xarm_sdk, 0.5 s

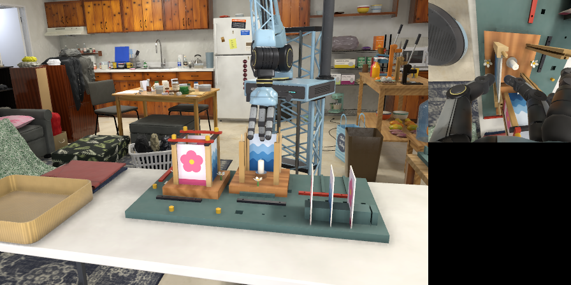R 560 259 199, 11 5 -99, 88 47 12, 18, tips 0 -22 176, 30 122 159, 0 19 178, -30 120 161. Base. Camera 1642 988 542, -71 -64 -27, -66 75 -3
arm.set_servo_cartesian([560.3, 258.8, 199.1, 173.1, 0.5, 118.0])
arm.set_gripper_position(99)
arm.move_thumb(0.0, -21.6, 176.0)
arm.move_index(30.3, 122.2, 159.1)
arm.move_middle(0.0, 19.4, 178.1)
arm.move_ring(-30.3, 119.8, 161.3)
base.move(0.0, 0.0, 0.0)

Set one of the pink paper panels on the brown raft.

arm.set_servo_cartesian([560.5, 261.3, 219.9, 173.1, 0.5, 118.5])
arm.set_gripper_position(120)
arm.move_thumb(0.0, -23.5, 176.0)
arm.move_index(30.3, 124.1, 157.5)
arm.move_middle(0.0, 21.4, 178.1)
arm.move_ring(-30.3, 125.1, 156.7)
base.move(0.1, 0.0, 0.0)
